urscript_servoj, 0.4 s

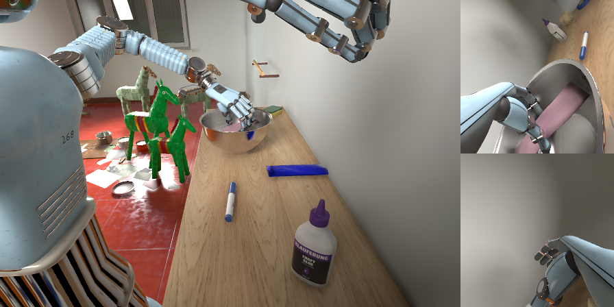R joints 100 66 -38 120 66 -100 130, 555 -87 423, 36 69 -63, 81 -56 -14, 108, tips 16 23 126, 25 155 127, 7 155 127, -11 156 122, -28 156 103. L joints 104 117 -121 105 -22 29 86, 478 417 95, 21 16 -97, -70 71 -3, 53, tips 16 -55 128, 25 -125 127, 6 -125 127, -11 -133 123, -27 -131 106. Torso joints 302. Camera 461 -409 426, -1 88 -48, 100 -1 -4
servoj([1.7488, 1.1580, -0.6659, 2.0996, 1.1460, -1.7446, 2.2620]) # right
rq_move(0) # right
set_thumb([0.016, 0.023, 0.126]) # right
set_index([0.025, 0.155, 0.127]) # right
set_middle([0.007, 0.155, 0.127]) # right
set_ring([-0.011, 0.156, 0.122]) # right
set_little([-0.028, 0.156, 0.103]) # right
servoj([1.8144, 2.0459, -2.1128, 1.8283, -0.3788, 0.5039, 1.4954]) # left
rq_move(129) # left
set_thumb([0.016, -0.055, 0.128]) # left
set_index([0.025, -0.125, 0.127]) # left
set_middle([0.006, -0.125, 0.127]) # left
set_ring([-0.011, -0.133, 0.123]) # left
set_little([-0.027, -0.131, 0.106]) # left
set_torso([0.302])

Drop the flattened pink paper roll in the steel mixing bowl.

servoj([1.8065, 2.0969, -2.0905, 1.9034, -0.3782, 0.4035, 1.5526]) # left
rq_move(49) # left
set_thumb([0.016, -0.036, 0.127]) # left
set_index([0.025, -0.142, 0.127]) # left
set_middle([0.006, -0.142, 0.127]) # left
set_ring([-0.011, -0.147, 0.123]) # left
set_little([-0.027, -0.142, 0.107]) # left
